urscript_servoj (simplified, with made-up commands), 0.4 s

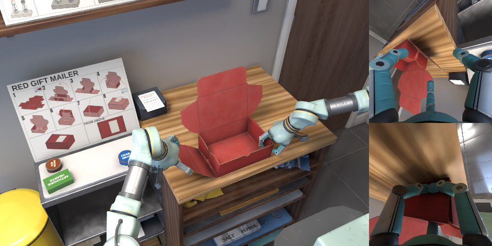R joints 106 35 -116 104 -112 57 115, 574 -114 26, 35 27 -90, -54 84 4, 5, tips 0 -9 140, 9 -2 135, -2 13 143. L joints 88 58 -68 96 -109 95 97, 554 269 146, 29 -43 -85, 12 90 -42, 100, tips 0 58 146, 50 -29 147, -50 -29 147. Torso joints 287. Base. Camera -93 517 981, 66 -29 -69, -41 -91 -1
right: servoj([1.8430, 0.6083, -2.0182, 1.8086, -1.9541, 0.9909, 2.0136])
right: rq_move(246)
right: set_thumb([0.000, -0.009, 0.140])
right: set_index([0.009, -0.002, 0.135])
right: set_middle([-0.002, 0.013, 0.143])
left: servoj([1.5324, 1.0074, -1.1935, 1.6824, -1.8954, 1.6608, 1.6997])
left: rq_move(76)
left: set_thumb([0.000, 0.058, 0.146])
left: set_index([0.050, -0.029, 0.147])
left: set_middle([-0.050, -0.029, 0.147])
set_torso([0.287])
set_base([0.000, 0.000, 0.0000])

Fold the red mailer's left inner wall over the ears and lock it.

right: servoj([1.8241, 0.6008, -2.0248, 1.7989, -1.9563, 0.9825, 2.0107])
right: rq_move(248)
right: set_thumb([0.000, 0.005, 0.132])
right: set_index([0.002, 0.001, 0.133])
right: set_middle([0.021, -0.012, 0.119])
left: servoj([1.4896, 1.0903, -1.2167, 1.7357, -1.9300, 1.6381, 1.6728])
left: rq_move(75)
left: set_thumb([0.000, 0.059, 0.147])
set_base([0.000, 0.000, -0.0001])
